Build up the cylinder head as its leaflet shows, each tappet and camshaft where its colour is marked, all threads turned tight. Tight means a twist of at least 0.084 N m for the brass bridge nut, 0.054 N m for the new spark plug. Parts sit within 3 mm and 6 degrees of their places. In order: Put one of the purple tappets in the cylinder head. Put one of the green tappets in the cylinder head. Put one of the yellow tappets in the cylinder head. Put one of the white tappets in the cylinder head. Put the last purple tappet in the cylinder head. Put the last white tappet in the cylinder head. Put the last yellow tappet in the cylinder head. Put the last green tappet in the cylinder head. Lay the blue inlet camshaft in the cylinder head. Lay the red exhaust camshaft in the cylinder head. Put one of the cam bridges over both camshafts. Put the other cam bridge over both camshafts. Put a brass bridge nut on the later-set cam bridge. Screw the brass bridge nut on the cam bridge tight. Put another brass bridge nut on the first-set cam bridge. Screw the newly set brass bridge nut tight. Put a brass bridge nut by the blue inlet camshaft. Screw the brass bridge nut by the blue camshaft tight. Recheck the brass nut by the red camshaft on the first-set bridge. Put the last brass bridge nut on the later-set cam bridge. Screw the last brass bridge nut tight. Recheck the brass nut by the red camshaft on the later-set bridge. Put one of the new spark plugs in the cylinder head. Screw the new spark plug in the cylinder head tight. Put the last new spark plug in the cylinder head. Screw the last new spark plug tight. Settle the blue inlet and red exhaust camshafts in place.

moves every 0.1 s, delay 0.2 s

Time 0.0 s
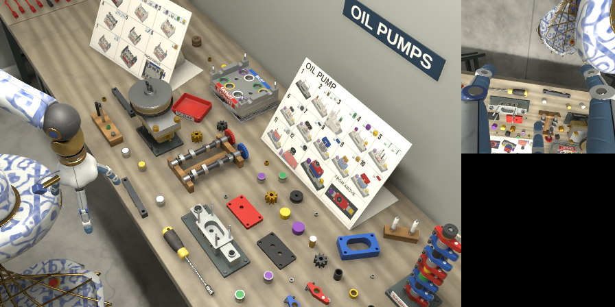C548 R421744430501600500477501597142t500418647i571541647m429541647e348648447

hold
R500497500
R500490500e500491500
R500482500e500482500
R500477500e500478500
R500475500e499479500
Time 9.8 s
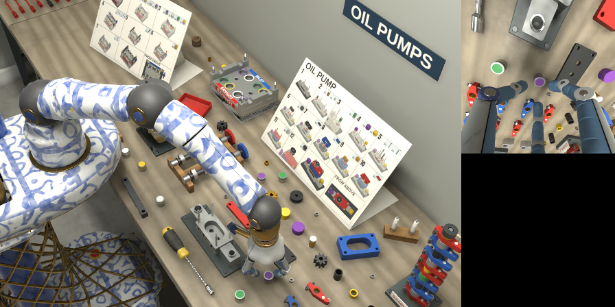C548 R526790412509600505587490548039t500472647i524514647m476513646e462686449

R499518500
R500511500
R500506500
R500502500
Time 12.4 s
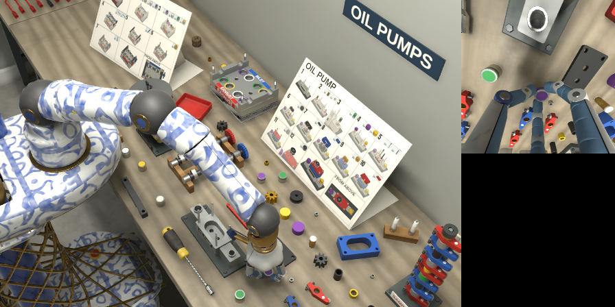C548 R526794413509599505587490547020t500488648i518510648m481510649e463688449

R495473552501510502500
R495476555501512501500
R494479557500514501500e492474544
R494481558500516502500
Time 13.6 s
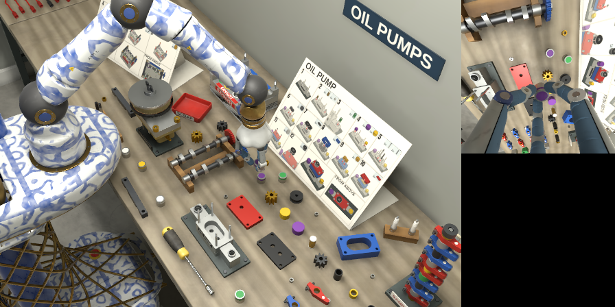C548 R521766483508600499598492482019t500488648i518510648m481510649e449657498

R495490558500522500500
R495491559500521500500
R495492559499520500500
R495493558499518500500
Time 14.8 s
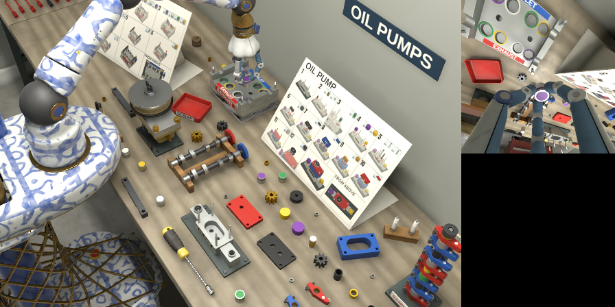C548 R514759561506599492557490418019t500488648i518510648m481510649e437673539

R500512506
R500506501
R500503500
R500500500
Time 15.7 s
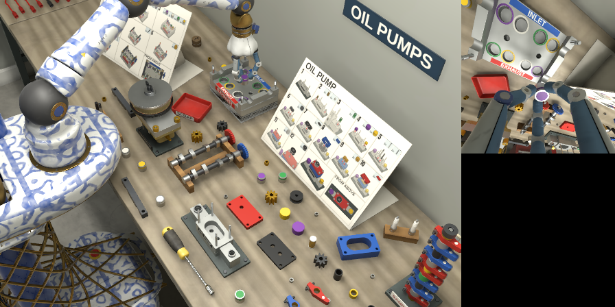C548 R513766570506600492554490417019t500488648i518510648m481510649e438681542

R500516502
R500520502501500501500
R500519501501500501500
R500515500
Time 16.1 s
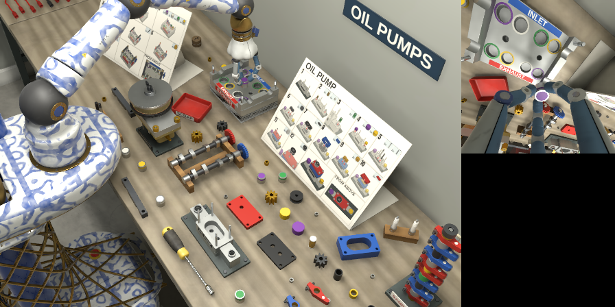C548 R513771571505600493554491417019t500488648i518510648m481510649e439683543

R499510500
R500506500
hold
hold
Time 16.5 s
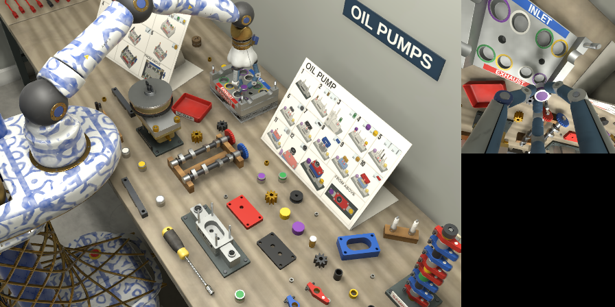C548 R513778571504600494554492416019t500488648i518510648m481510649e440686543

hold
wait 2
R499505500
R499511500
R500514500
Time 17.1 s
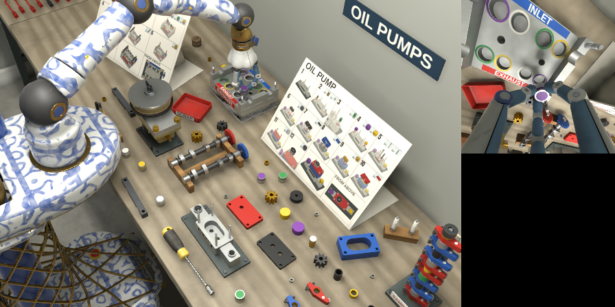C548 R513778571505600494554492416019t500488648i518510648m481510649e441686543

R500515500
R500513500
R500510500
R500507499
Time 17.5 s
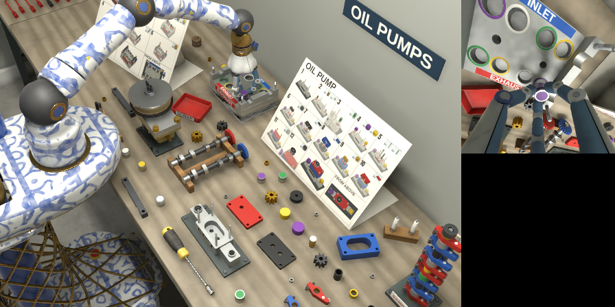C548 R513784571504600494554492416019t500488648i518510648m481510649e441690544

R500505500
hold
R500500500
hold
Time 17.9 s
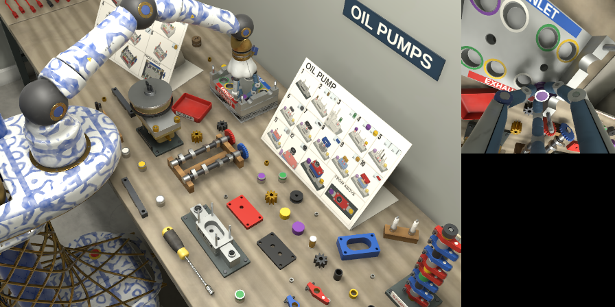C548 R513788571504600494554492416019t500488648i518510648m481510649e442692544

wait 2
Rt500493499i503502500m497502500
Ri504503500m495503500
Rt500494498i505503500m495503500
Rt500497500
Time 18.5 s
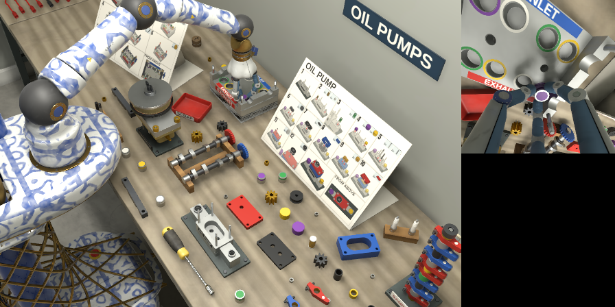C548 R513788571505600494554492416023t500485647i519510648m480511649e442692544

Rt500501501i500500499m500500499
Ri498499499m502499499
Ri497499499
Rt500502500i499499500
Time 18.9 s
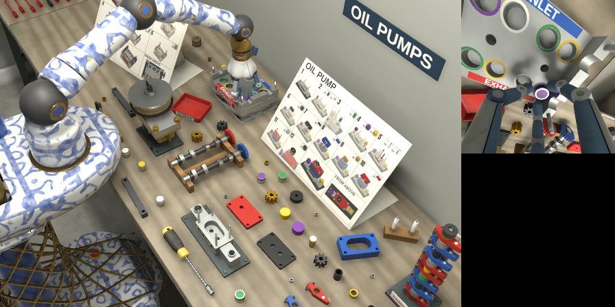C548 R513788571505600494554492416030t500482647i522512648m477513648e442692544

Ri500500499
Rm501500499
Rt500501499
Ri501501500
R500499500
R500493500m499501500
R500484499
R499471496
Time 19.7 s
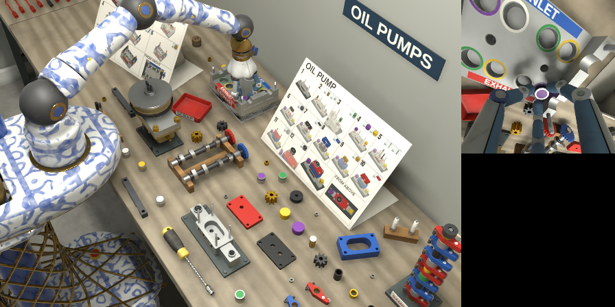C548 R513788571505600494554492416026t500485646i521512646m479512647e442692544

R499462491500499500500
R499461476500497500500
R499464460500495500500
R499471448500493501500e492463480
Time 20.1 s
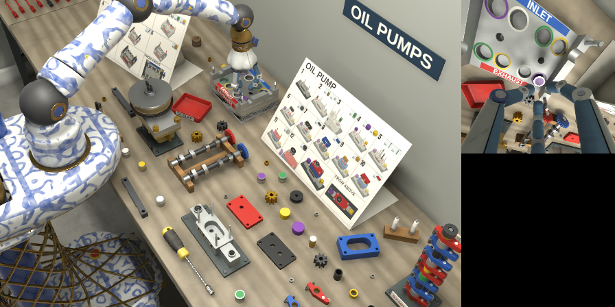C548 R513776569505600494555492417027t500485646i521512646m478512647e440684542

R498480441500490501500
R498488440500488501500
R499492438500486501500
R499495438500484500500
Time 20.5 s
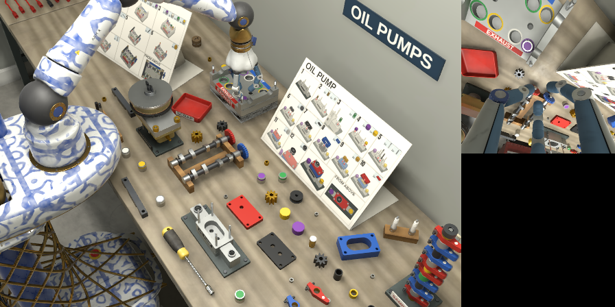C548 R512763548506600496564493423027t500485646i521512646m478513647e436667533

R498497438500483500500
R498499439500482500500
R499500438499481500500
R499502439499480500500
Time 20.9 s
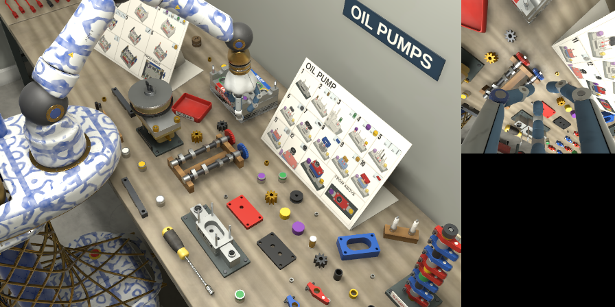C548 R512761520506600498580493441027t500485646i521512646m478513647e437656519

R498503439500480500500
R498504439500480500500
R499505439500479500500
R499506440500479499500
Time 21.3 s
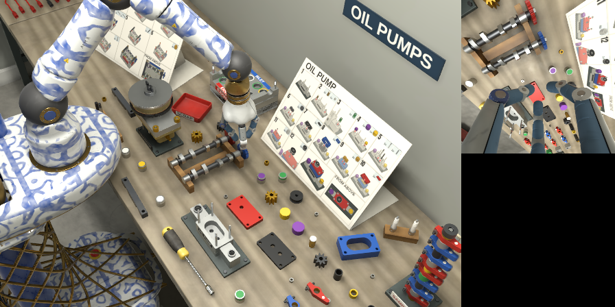C548 R511762493507600499594493467027t500485646i521512646m478513647e441651503

R499507439500479499500
R499508439500480499500
R499509440499481498500
R498510440499482498500
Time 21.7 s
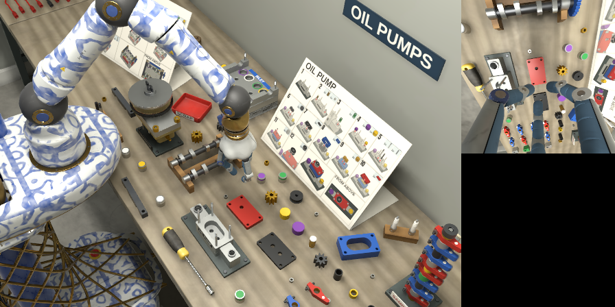C548 R510764466508600502600492499027t500485646i521512646m478513647e445651487

R498511440500483499500
R499513440500484499500
R499515440499486498500
R499517441499489498500
